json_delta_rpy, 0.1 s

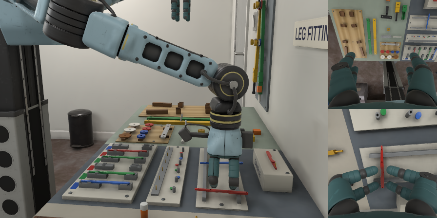R 556 -362 12, 0 0 -100, 7 100 0, 14, tips 19 -15 109, 19 15 109, -19 15 110, -19 -15 109. L 434 125 382, 0 0 -100, 0 -100 0, 112, tips 19 66 131, 19 -66 131, -19 -66 131, -19 66 131. Base. Camera 515 -957 316, -13 97 -23, 99 13 -1

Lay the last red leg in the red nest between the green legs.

{"right": {"position": {"x": -0.3, "y": 0.0, "z": -1.9}}}
